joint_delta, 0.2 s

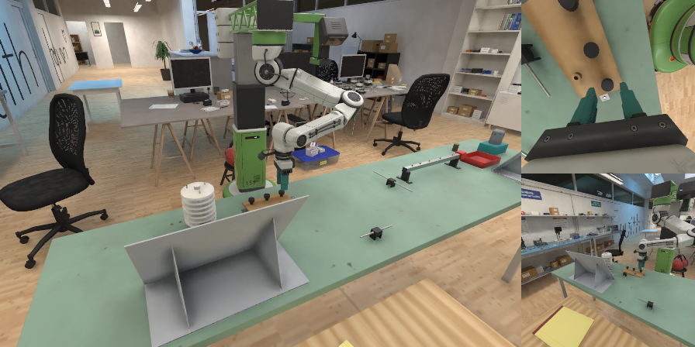R joints -64 72 117 128 -59 -81 -159, 590 -13 66, 0 0 -100, -100 2 0, 42. Torso joints 509. Base. Camera 1511 -353 616, -86 23 -45, 26 97 0

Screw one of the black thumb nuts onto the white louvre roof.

R497486508488514502509500 B500500500
